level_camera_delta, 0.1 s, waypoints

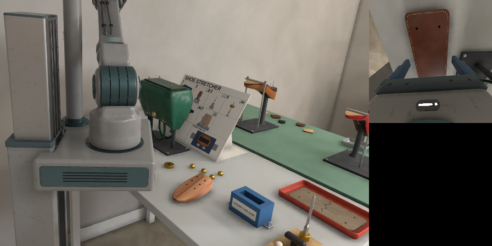R -252 503 1328, 0 100 1, 73 0 69, 110. Base. Camera 555, 3 32 95, 100 -9 0

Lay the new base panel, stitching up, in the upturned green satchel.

R501522499 B500500500
